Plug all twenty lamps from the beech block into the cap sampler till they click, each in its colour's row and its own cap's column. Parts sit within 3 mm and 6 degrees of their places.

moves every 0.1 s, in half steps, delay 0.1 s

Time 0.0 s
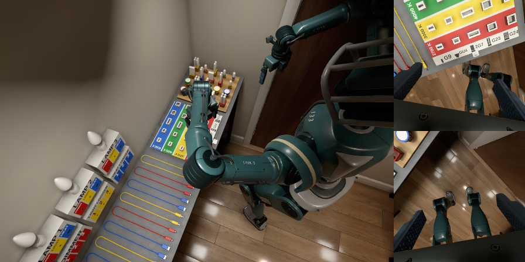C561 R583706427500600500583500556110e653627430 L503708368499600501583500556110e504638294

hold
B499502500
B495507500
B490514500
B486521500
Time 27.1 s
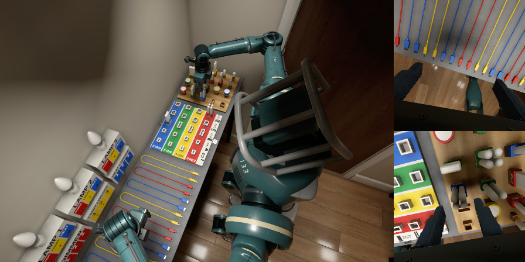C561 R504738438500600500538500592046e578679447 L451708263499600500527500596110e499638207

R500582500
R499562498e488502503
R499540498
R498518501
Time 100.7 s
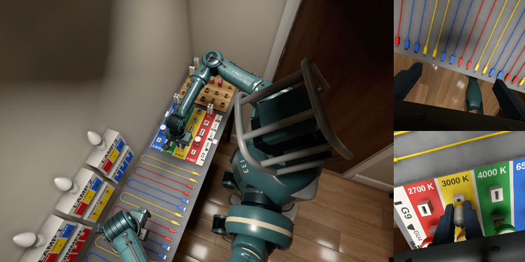C561 R477753364500600500407500538015e516681425 L451708263499600500527500596110e499638207

R500522500 Le497498499
R500530500
R500532500
hold
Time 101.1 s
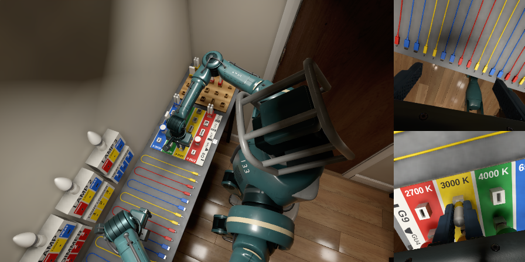C561 R477755363500600501407499538015e515682424 L451708263499600500528500596110e499638207

hold
R500514500
R501498502
R500496500
R500494500
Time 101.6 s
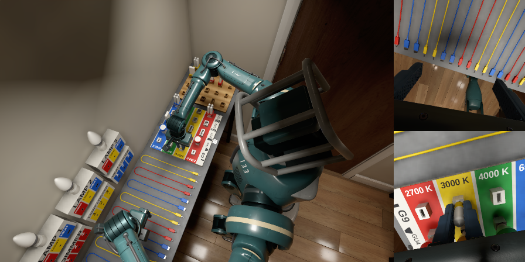C561 R477755363500600500407500538015e515682424 L451709263499600500527500596110e499639207

hold
hold
R500494500500500500518
hold
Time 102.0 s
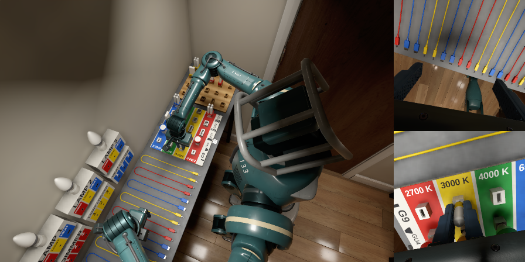C561 R476755363500600501407500538017e515682424 L451708263499600500527500596110e499638207

hold
hold
R501498502
R506474510
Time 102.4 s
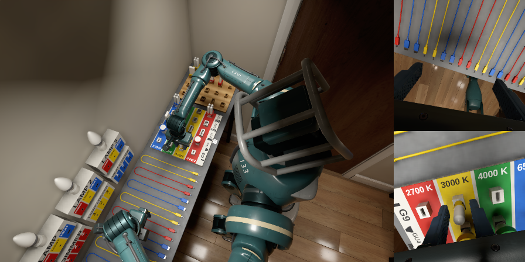C561 R477754364500600500407500538033e516681425 L451708263499600500527500596110e499638207

R511448523e522466522 Le500500500
R527440549
R539446574
R549460592
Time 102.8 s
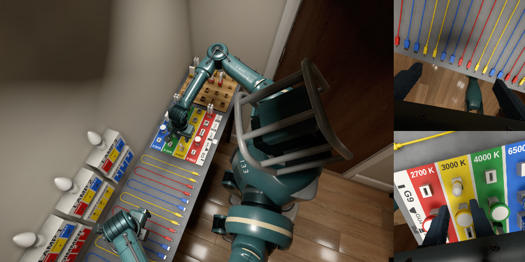C561 R482742373500600500407500538033e525675433 L451708263499600500527500596110e499638207

R552472600
R552482600
R553484601
R554486600e612500532
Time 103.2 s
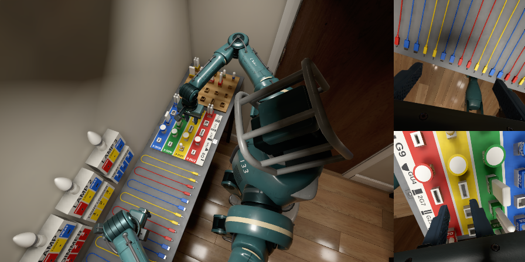C561 R492738392500600500407500538033e542674442 L451708263499600500527500596110e499638207

R554486600e610502521
R553486601e607504512
R553484601
R552484600
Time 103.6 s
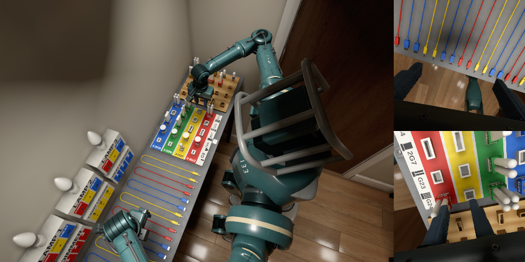C561 R505734416500600500407500538033e572676448 L451708263499600500527500596110e499638207

R552486600
R553486601
R554486600
R553486599
